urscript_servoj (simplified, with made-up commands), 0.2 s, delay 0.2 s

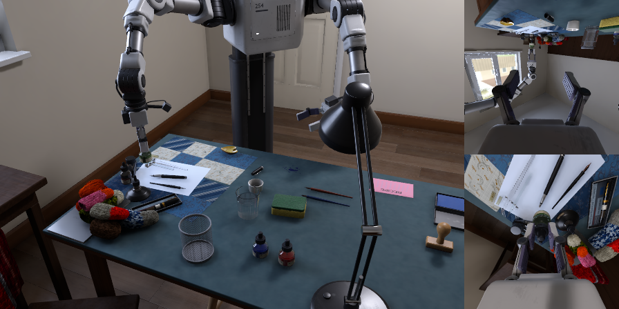R joints 121 49 68 -31 -49 69, 525 -640 131, -1 2 -100, 100 -3 -1, 24. L joints 97 -15 65 95 -73 -148, 616 -103 146, -3 -97 -25, 100 -3 0, 80. Torso joints 679. Camera 1701 -729 734, -82 27 -50, 34 94 -4
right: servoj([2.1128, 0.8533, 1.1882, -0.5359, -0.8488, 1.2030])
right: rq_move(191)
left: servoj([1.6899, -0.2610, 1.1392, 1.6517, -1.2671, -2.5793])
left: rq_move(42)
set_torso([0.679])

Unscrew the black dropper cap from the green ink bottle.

right: servoj([1.8977, 0.8336, 1.0368, -0.3446, -0.7891, 1.3507])
right: rq_move(255)
left: servoj([1.6903, -0.2603, 1.1405, 1.6515, -1.2688, -2.5807])
